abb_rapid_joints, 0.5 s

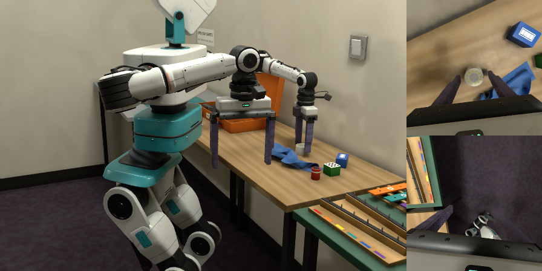R joints 114 71 -99 109 -78 101 -81, 400 -361 189, 0 0 -100, -87 -50 0, 128. L joints 87 51 -94 95 87 -83 73, 489 275 34, 0 0 -100, 49 -87 0, 84. Torso joints 298. Base. Camera 644 -1345 576, -32 90 -30, 94 33 -1
T_ROB_R: MoveAbsJ [114.1,71.3,-98.6,109.4,-78.0,101.0,-81.5], vmax, fine, tool0;
T_ROB_R: g_MoveTo 128.0;
T_ROB_L: MoveAbsJ [86.5,50.7,-94.1,94.6,87.3,-83.4,73.2], vmax, fine, tool0;
T_ROB_L: g_MoveTo 84.1;
Set_torso [297.6];
Set_base [0.0,0.0,0.0];

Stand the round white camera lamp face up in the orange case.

T_ROB_L: g_MoveTo 49.1;
Set_base [-0.2,0.0,0.0];
